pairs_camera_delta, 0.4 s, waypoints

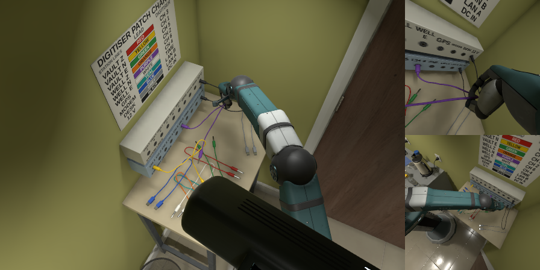R 89 -121 1167, 4 57 82, -24 -79 56, 0, tips 18 40 106, 19 50 107, 6 45 63. Base. Camera 2004, -4 -57 -82

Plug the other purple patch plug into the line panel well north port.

position x=+1 y=-3 z=-3 rotation rx=+0.0 ry=+0.1 rz=+0.3 thumb thumb_x=+1 thumb_y=+8 thumb_z=-5 index index_x=+2 index_y=-8 index_z=-5 middle middle_x=+0 middle_y=+0 middle_z=+0 | base forward=+0 left=+0 turn_left=+0.0
